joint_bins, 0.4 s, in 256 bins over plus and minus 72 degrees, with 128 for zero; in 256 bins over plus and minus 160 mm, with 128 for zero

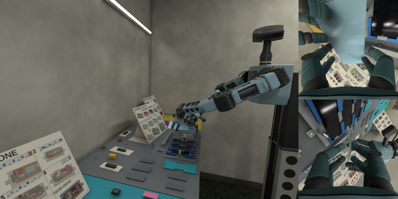R joints 57 47 -96 100 6 -14 35, 521 -49 149, 56 63 -53, 0 64 76, 12, tips 19 -14 131, 19 15 131, -19 14 131, -19 -14 131. L joints 61 18 -83 58 102 -37 -78, 597 -25 141, 24 -67 -70, 24 74 -62, 71, tips 18 43 131, 19 -44 131, -19 -43 131, -19 44 131. Torso joints 834. Base. Camera 430 1224 521, 30 -94 -15, -95 -31 2

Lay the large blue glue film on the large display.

140 145 117 147 136 121 121 27 128 128 128 128 128 128 128 128 128 128 128 128 128 128 128 128 128 128 128 153 128 128 128 128 128 128 128 128 128 128 128 128 128 128 128 128
